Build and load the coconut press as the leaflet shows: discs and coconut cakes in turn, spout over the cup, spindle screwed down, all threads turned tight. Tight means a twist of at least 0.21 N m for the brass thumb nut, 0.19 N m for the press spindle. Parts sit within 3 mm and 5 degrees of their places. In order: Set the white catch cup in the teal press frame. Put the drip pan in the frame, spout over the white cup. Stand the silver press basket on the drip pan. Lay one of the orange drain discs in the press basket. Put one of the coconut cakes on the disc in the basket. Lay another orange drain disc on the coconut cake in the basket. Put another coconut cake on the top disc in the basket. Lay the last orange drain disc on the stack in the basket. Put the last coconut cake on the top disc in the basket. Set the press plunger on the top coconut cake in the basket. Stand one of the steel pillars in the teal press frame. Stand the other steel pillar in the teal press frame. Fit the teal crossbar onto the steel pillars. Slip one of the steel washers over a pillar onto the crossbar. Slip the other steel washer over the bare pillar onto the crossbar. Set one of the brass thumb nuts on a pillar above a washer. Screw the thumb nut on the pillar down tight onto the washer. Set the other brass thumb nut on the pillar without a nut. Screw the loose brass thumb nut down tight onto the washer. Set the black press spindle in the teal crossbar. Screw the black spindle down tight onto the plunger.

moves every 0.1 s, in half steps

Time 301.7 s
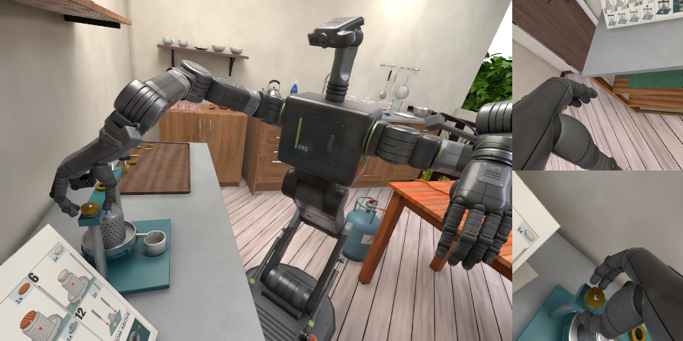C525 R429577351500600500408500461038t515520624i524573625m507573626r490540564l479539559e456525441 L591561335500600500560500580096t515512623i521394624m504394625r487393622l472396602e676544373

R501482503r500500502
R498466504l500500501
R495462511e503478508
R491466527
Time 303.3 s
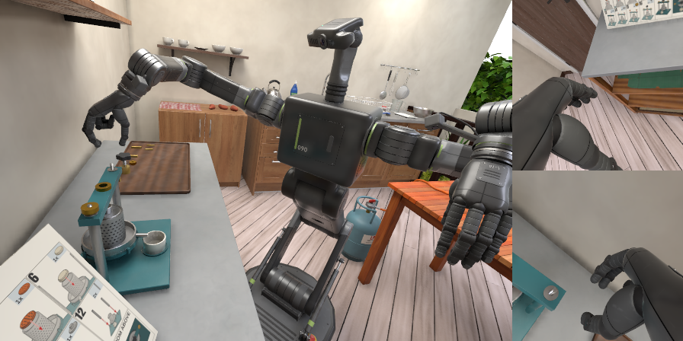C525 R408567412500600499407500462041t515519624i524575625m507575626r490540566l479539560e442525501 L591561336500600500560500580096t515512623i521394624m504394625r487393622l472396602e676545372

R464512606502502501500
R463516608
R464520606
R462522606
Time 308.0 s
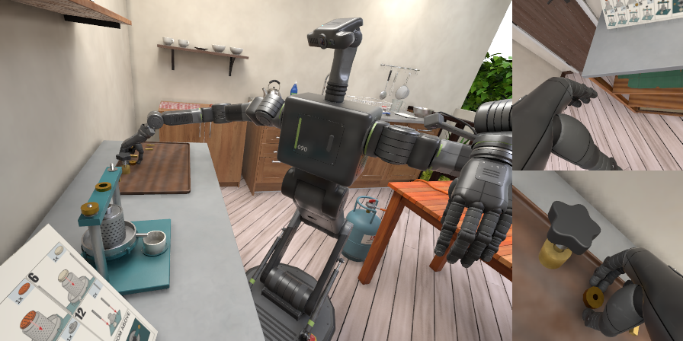C525 R373629511500600500406500465030t515524624i524570625m507568626r490540566l479539560e468569546 L591561336500600500560500580096t515512623i521394624m504394625r487393622l472396602e676545372

Rt500504500i500496500m500494499
Rt500504500i500496500m500499499
Rt500499500i500496500
Ri500496500
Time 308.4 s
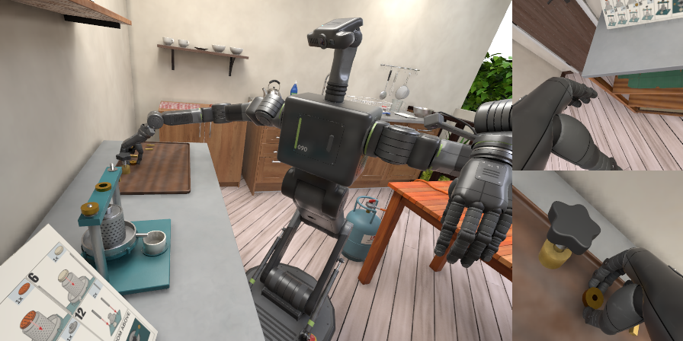C525 R373629511500600500406500465025t515526625i524566625m507566625r490540566l479539560e467569546 L591561336500600500560500580096t515512623i521394624m504394625r487393622l472396602e676545372

Rt500505499i500499500m500497499
Rt501512498i499498499m500495499r500500498l500501498
Rt501511498i499499499r500500497l501500497
Rt501511498i499497499l501501497
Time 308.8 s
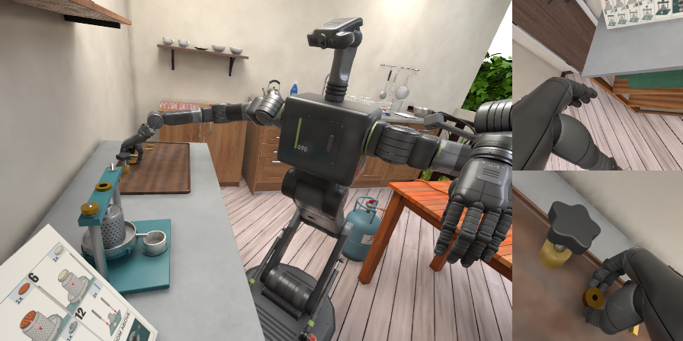C525 R373629511500600500406500465023t515527624i523566625m507565625r490540564l479539558e467569546 L591561336500600500560500580096t515512623i521394624m504394625r487393622l472396602e676545372

Ri500496499m499494498r500500497l501501497
Ri500495499r500500497
Rt501510497r500500497l500500498
Rt501511497r500500497l500500498
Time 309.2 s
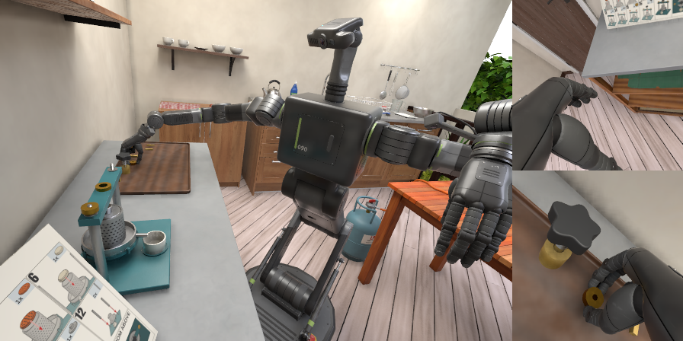C525 R373629511500600500406500465023t515527625i524565625m506565625r490540561l479540555e468569546 L591561336500600500560500580096t515512623i521394624m504394625r487393622l472396602e676545372

R499490497l500500498
R499474497r500501497l500501498
R500450496l500501498
R503426493t500512497m500493497e504494506
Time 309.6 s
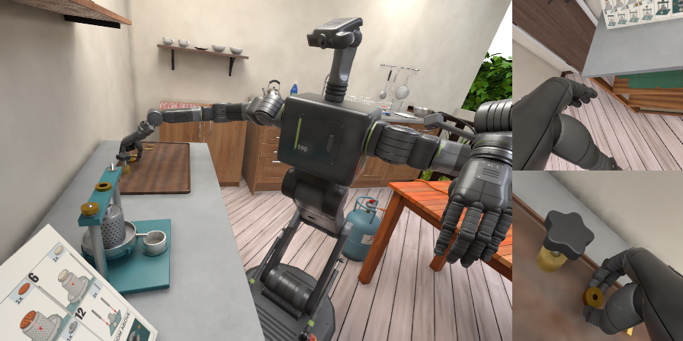C525 R373624511500600499406500465022t515528624i524565625m506565625r490541558l479541552e468568547 L591561336500600500560500580096t515512623i521394624m504394625r487393622l472396602e676545372

R505408487i499494498r499501499l500501499e501496503
R507398477t501514496l500501499
R511396463
R516402450r500501499
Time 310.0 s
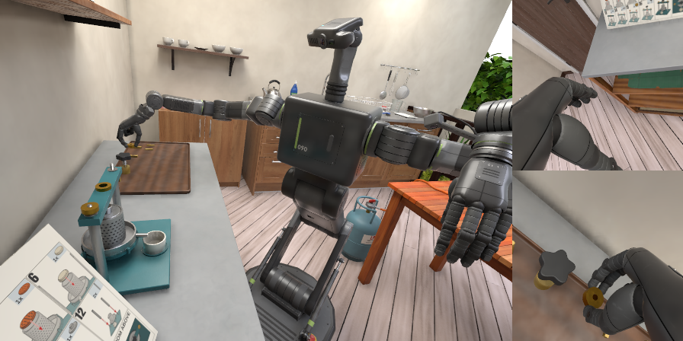C525 R375604507500600499406500465022t515528624i524565625m506564625r490542557l478542551e467566547 L591561336500600500560500580096t515512623i521394624m504394625r487393622l472396602e676545372

R520410441e482480490
R524418432e476484484
R526424422
R529432415
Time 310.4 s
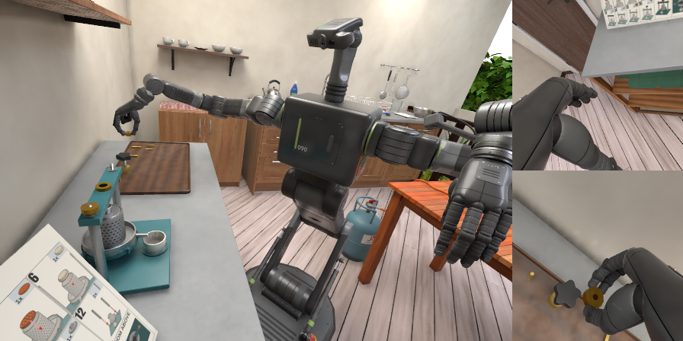C525 R380587493500600500406500465022t515528624i524565625m506565625r490542556l478542551e463561545 L591561336500600500560500580096t515512623i521394624m504394625r487393622l472396602e676545372

R532442407501496498500
R533450405501488498500
R533456401500480500500
R535462402500474500500
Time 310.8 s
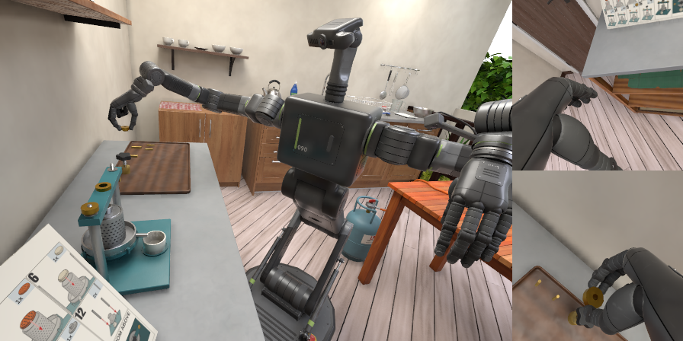C525 R387576474500600500409500458022t515528624i524565625m506565625r490542556l478542551e457554540 L591561336500600500560500580096t515512623i521394624m504394625r487393622l472396602e676545372

R535466400500468500500m500492497r500501500
R536470398500466500500t500513496
R536474398500464500500
R536478398498464499500
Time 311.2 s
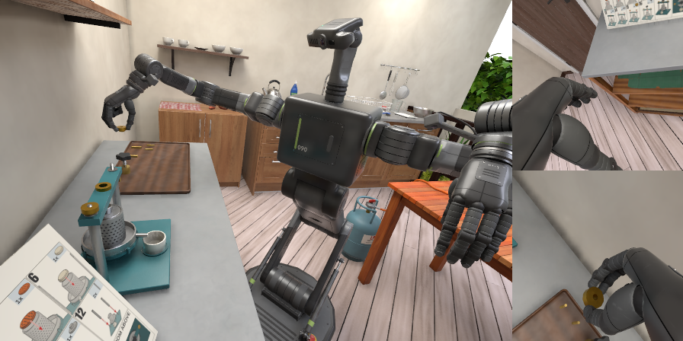C525 R393571456500600501420500440022t515528624i524565625m506565625r490543556l478542551e451546532 L591561336500600500560500580096t515512623i521394624m504394625r487393622l472396602e676545372

R535482395499464497500
R535484395500462500500e476450444
R537486396500462500500
R537486396500464500500
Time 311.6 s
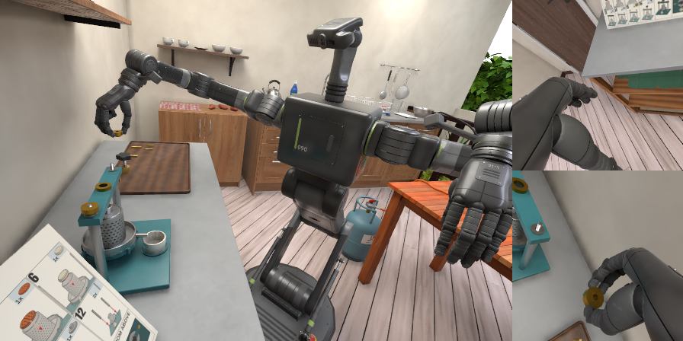C525 R402567431500600501442501419022t515528624i524565625m506565625r490543556l478542551e446536520 L591561336500600500560500580096t515512623i521394624m504394625r487393622l472396602e676545372

R537494396500464500500
R537496396498466499500
R535500402498470499500e487470427
R534502408500472500500
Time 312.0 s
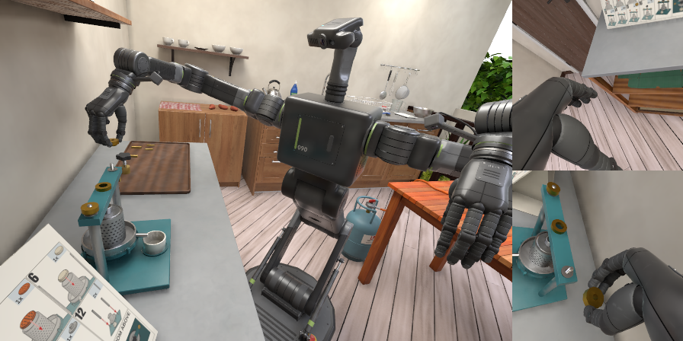C525 R410566410501600501463502407022t515528624i524565625m506565625r490543556l478542551e442529505 L591561336500600500560500580096t515512623i521394624m504394625r487393622l472396602e676545372

R526508427500478500500
R518518451498486499500
R510520476497492501500
R503518493
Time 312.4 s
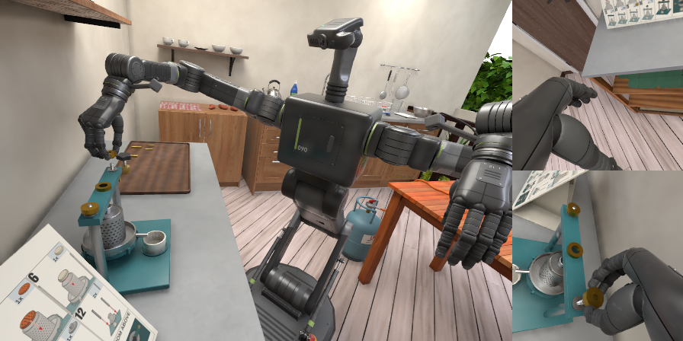C525 R414570398500600501475502403022t515528624i524565625m506565625r490543556l478542551e441528495 L591561335500600500560500580096t515512623i521394624m504394625r487393622l472396602e676545372

R499510502
hold
hold
hold
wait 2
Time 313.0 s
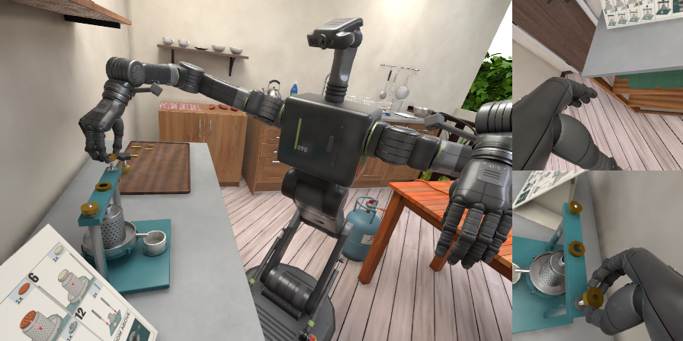C525 R414571398500600501475501403022t515528624i524565625m506565625r490543556l478542551e440528496 L591561336500600500560500580096t515512623i521394624m504394625r487393622l472396602e676545372

R500500504
hold
hold
hold
R502500501
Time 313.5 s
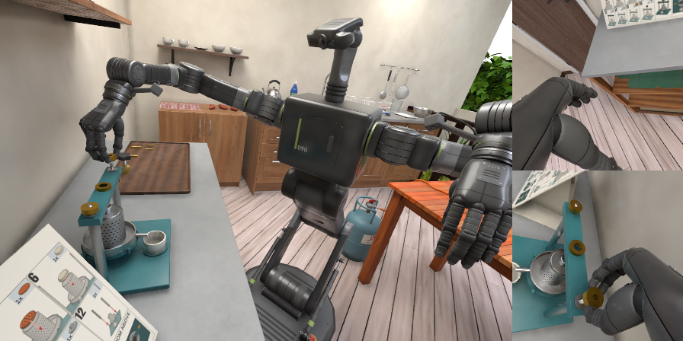C525 R414571399500600501475501403022t515528624i524565625m506565625r490543556l478542551e440528496 L591561336500600500560500580096t515512623i521394624m504394625r487393622l472396602e676545372

R502502501499500502500
R502504501498500504500
R500504500
R500504500497500501500t501513497i498494498
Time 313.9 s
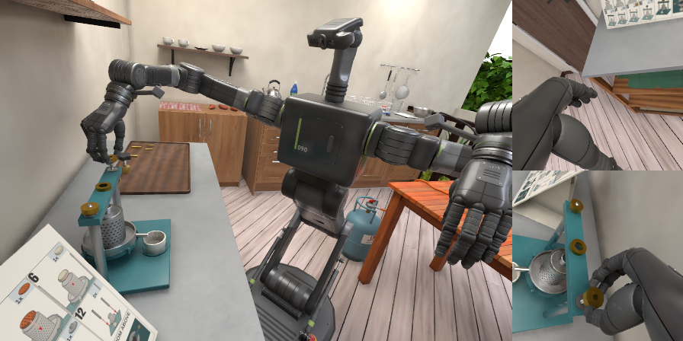C525 R414573398498600500475500403022t515528624i524565625m506565625r490543556l478542551e440529497 L591561336500600500560500580096t515512623i521394624m504394625r487393622l472396602e676545372

R500506500
R499506502
R499504502
R502502501
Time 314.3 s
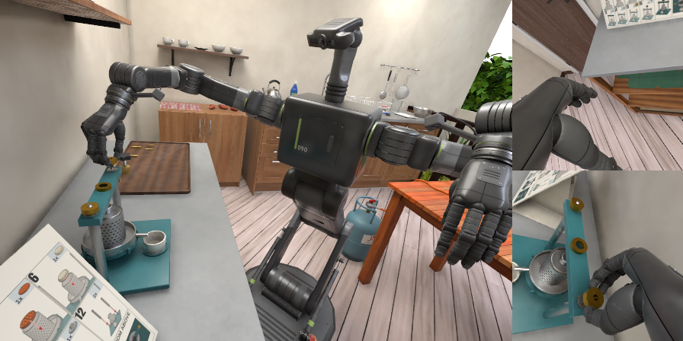C525 R414574399498600499475499403022t515527624i523565625m506564625r490543556l478542551e440530497 L591561336500600500560500580096t515512623i521394624m504394625r487393622l472396602e676545372

hold
hold
hold
R499502502
R499508502
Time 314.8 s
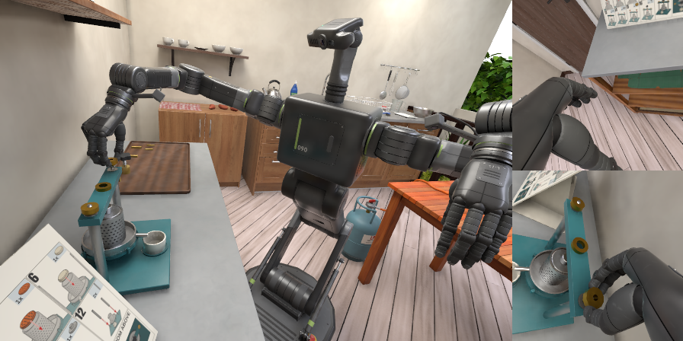C525 R414574399498600499475499403022t515527624i523565625m506564625r490543556l478542551e440530497 L591561336500600500560500580096t515512623i521394624m504394625r487393622l472396602e676545372

R500512500
R500510500500506500500
R500504500500534500500e504484502
R501500503500564500500
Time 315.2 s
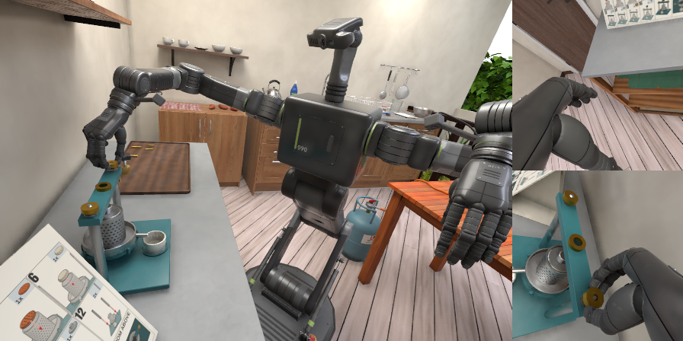C525 R414576398498600500460499408022t514528624i523565625m506564625r490543556l478542551e440529498 L591561336500600500560500580096t515512623i521394624m504394625r487393622l472396602e676545372

R501500503498580499500
R502500501498588499500
R500500500498592499500e506466450
R500500500500592500500
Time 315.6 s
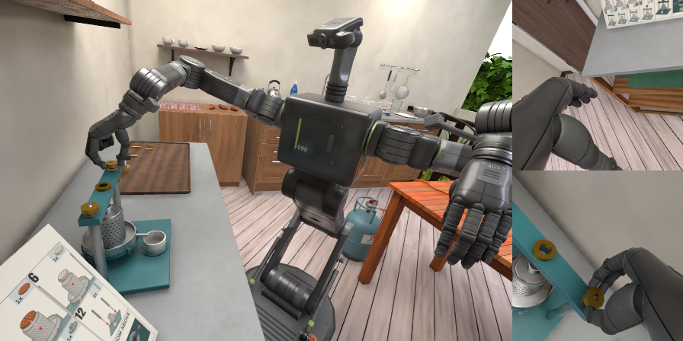C525 R414576398499600499413498450022t514528624i523565625m506565625r490543556l478542551e441523492 L591561336500600500560500580096t515512623i521394624m504394625r487393622l472396602e676545372

R502500501500592500500
R502500501500592500500e512474418
R502500501498592499500t502512497m500491496
R502500501498590499500
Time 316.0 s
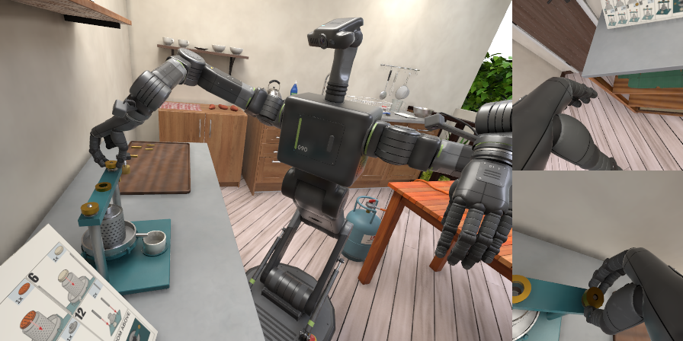C525 R414577399498600499401498514022t514528624i523565625m506564625r490543556l478542551e444518477 L591561336500600500560500580096t515512623i521394624m504394625r487393622l472396602e676545372

R502500501500560500500e515492439
R502498501500526500500
hold
hold
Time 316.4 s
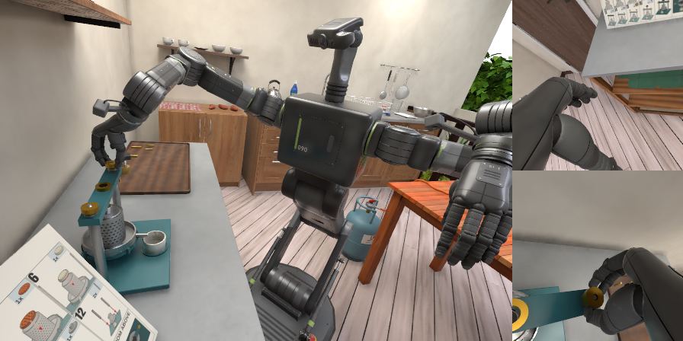C525 R414577399498600499406499533022t514528624i523565625m506564625r490543556l478542551e446517469 L591561336500600500560500580096t515512623i521394624m504394625r487393622l472396602e676545372

R502500501t501511497i499495499m500493497
Rt500504499i500498500m500497499
Rt500499500i500501500m500501500
hold
Rt500498500i500501500m500501500
Rt500497500i500502500m500501500
Rt500495500i500504500m500504500
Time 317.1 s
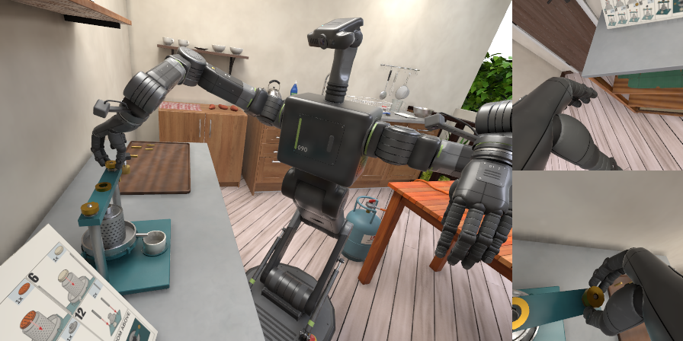C525 R414577398498600499406499533027t514526624i524568625m506568625r490543556l478542551e446517469 L591561336500600500560500580096t515512623i521394624m504394625r487393622l472396602e676545372

Rt501495500i500507500m500506500r500500503l500500503
Ri500505500r500498506l501498505
Ri500501500r500499504l501497505
R498498504i500499500r500498505l500498504
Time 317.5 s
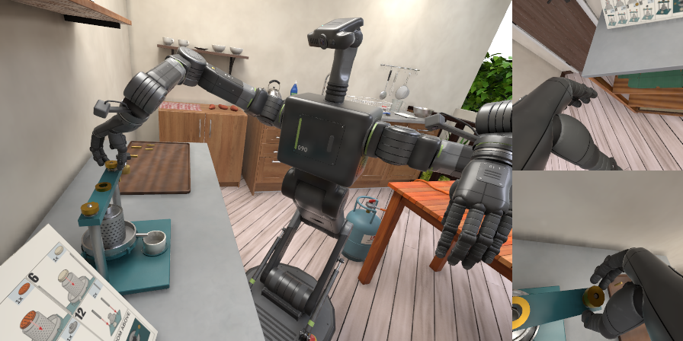C525 R414577398498600499406499533037t515521624i524574625m506573625r490542561l479540555e446517469 L591561336500600500560500580096t515512623i521394624m504394625r487393622l472396602e676545372

R495498517501498498500r500498504l500500503
R490496535502496496500l500500502
R477496508502494496500r500500502l500500502
R469498459501492498500
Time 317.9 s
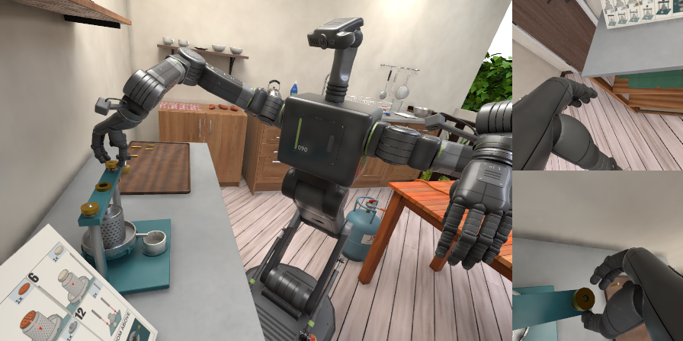C525 R412576402500600500405500530038t514520624i524573625m506573625r490540565l478539559e445518472 L591561336500600500560500580096t515512623i521394624m504394625r487393622l472396602e676545372

R499500441500492500500
R539500458500492500500t505506500
R553500509500492500500l501500500e500486520
R536498559499494502500t501501500e492486562
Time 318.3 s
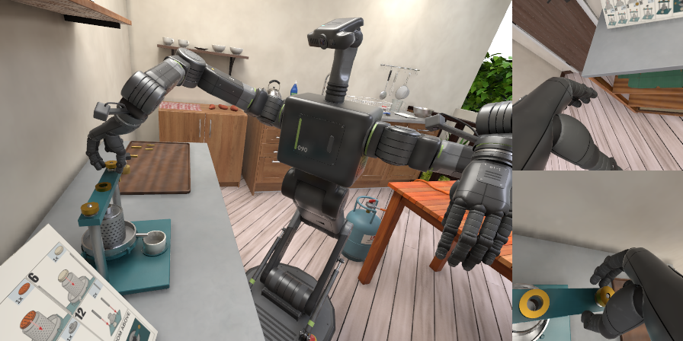C525 R416577393500600500403500525039t515520624i524573625m506576625r490540566l478539559e446517467 L591562335500600500560500580096t515512623i521394624m504394625r487393622l472396602e676545372

R495498569500494500500m499493499e487498568
R457500547501494498500m499491499e488512545
R447498491501494498500i499495500m500497500e499508493
R466502442501492498500i500499500m501500500e508506445
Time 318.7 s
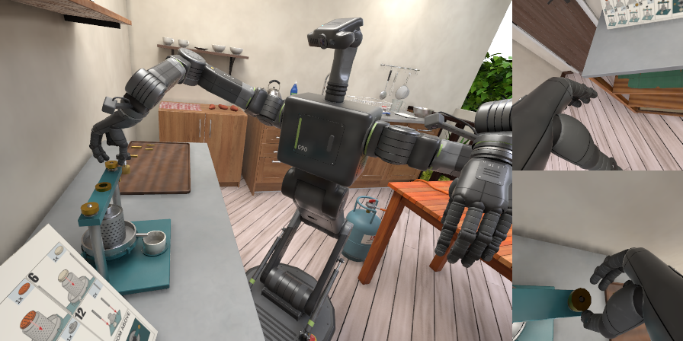C525 R411576402500600500402500520038t513520624i524573625m506572625r490540566l479539559e444518475 L591561336500600500560500580096t515512623i521394624m504394625r487393622l472396602e676545372

R512500436500492500500t502501500m500501500e511498448
R547500461499494502500t508507500e509492473
R552498515499494502500
R530498563499492502500t500501500
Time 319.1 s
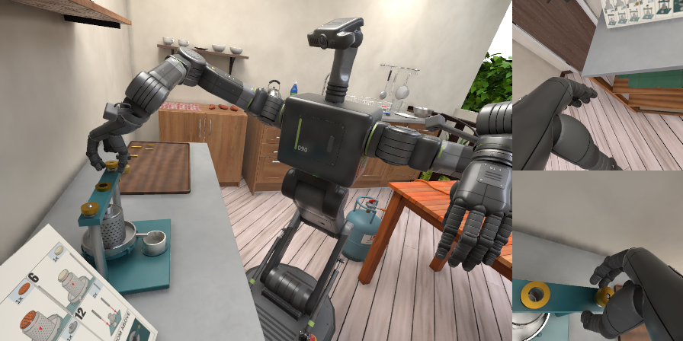C525 R417577394499600500401499514040t516521624i524572625m507579626r490540566l479539559e445517470 L591562335500600500560500580096t515512623i521394624m504394625r487393622l472396602e676545372

R488498569499492497500
R453500541501494498500m499491498
R450498485500494500500m500498499
R473500439500494500500e509498443
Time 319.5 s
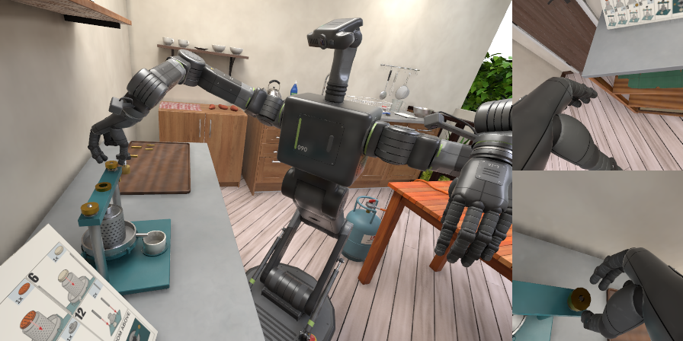C525 R411576402500600500400500509037t514520624i524573625m506572625r490540566l479539559e443519478 L591561336500600500560500580096t515512623i521394624m504394625r487393622l472396602e676545372

R516500435500492500500m500501500
R551500465499492502500t508507500m500501501
R550502521500494500500
R522496566498494499500t501501500
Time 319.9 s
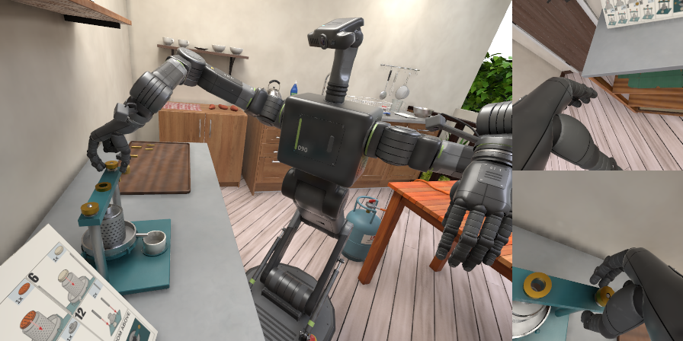C525 R417577394500600500400500503039t515521624i524573625m506576626r490540566l479539559e444518474 L591562335500600500560500580096t515512623i521394624m504394625r487393622l472396602e676545372

R480498568501494498500m499493499e490506565
R448500537501494498500m499491498e494508530
R452498480500494500500m500498499e500504478
R480502435500492500500e507500438
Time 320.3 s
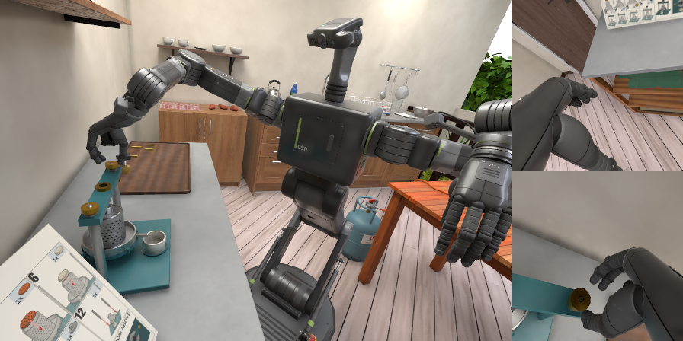C525 R410576402500600500400500498037t514520624i524573625m506572625r490540566l479539559e443519480 L591561336500600500560500580096t515512623i521394624m504394625r487393622l472396602e676545372

R524500438500492500500m500501500
R556500469499492502500t508507500
R547500526500494500500
R515496567500494500500t500501500
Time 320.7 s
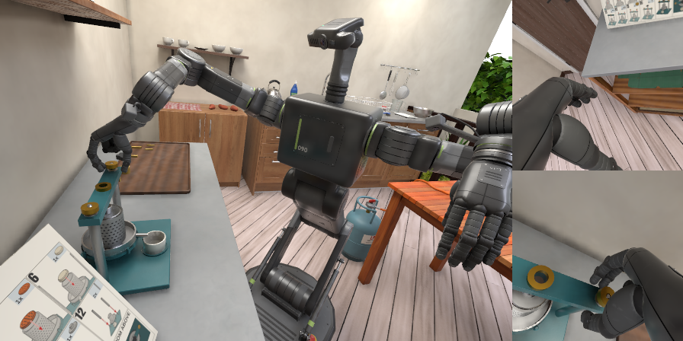C525 R418577395500600500400500492040t516521624i524573625m507578626r490540566l479539559e444518477 L591562335500600500560500580096t515512623i521394624m504394625r487393622l472396602e676545372

R472500566501494498500
R446500531501492498500m499491499e495510528
R456500475500494500500m500498500e502498475
R487500434500494500500
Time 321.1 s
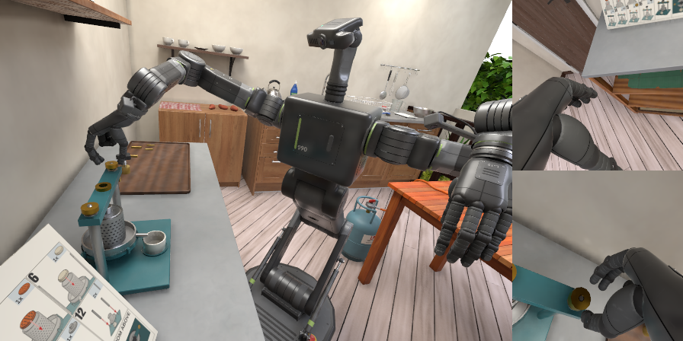C525 R411577403500600500401500488037t515521624i524573625m506572625r490540566l479539559e443519483 L591561336500600500560500580096t515512623i521394624m504394625r487393622l472396602e676545372

R529500441500492500500m500501500
R558500476499492502500t508507500
R543498531499494502500
R507496570498494499500t501501500
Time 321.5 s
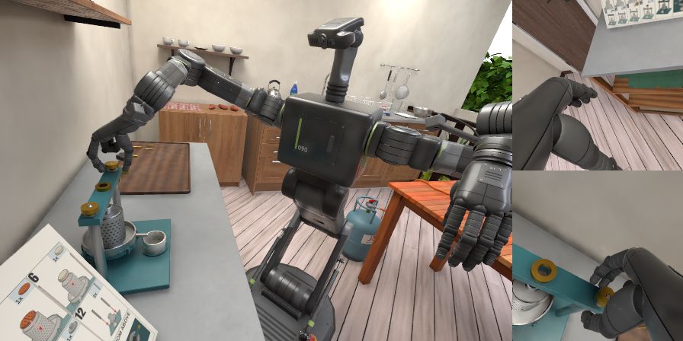C525 R418577395499600500402499481039t516521624i524573625m507578626r490540566l479539559e443519480 L591562335500600500560500580096t515512623i521394624m504394625r487393622l472396602e676545372

R467500562501494498500
R442502524501494498500m499492498e497508516
R457500469500492500500t499500500m500498500e502496468
R494498432500492500500
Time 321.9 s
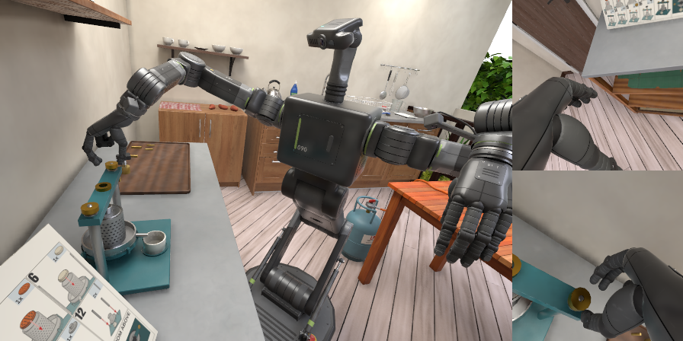C525 R410577401500600500403500477038t514520624i524573625m506572625r490540566l479539559e442520485 L591561336500600500560500580096t515512623i521394624m504394625r487393622l472396602e676545372

R537498444500492500500m500501500
R562498482499494502500t509507500
R541500537500494500500
R500498572500492500500t501501500
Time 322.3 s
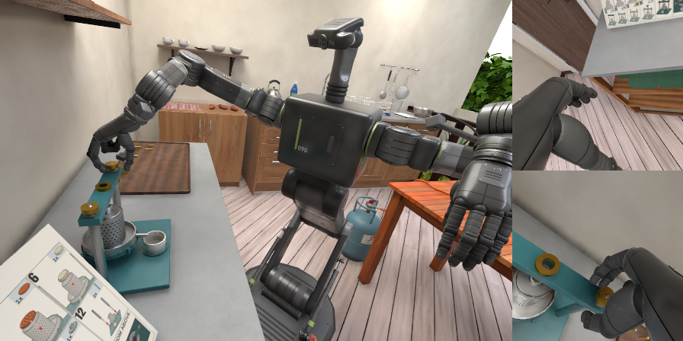C525 R419577396500600500404500471040t516521624i524573625m507579626r490540566l479539559e443519483 L591562335500600500560500580096t515512623i521394624m504394625r487393622l472396602e676545372

R461500557501494498500m499494499e495514554
R440502518501494498500m499492499e498506510
R461498464500494500500m500498500
R500500433500492500500
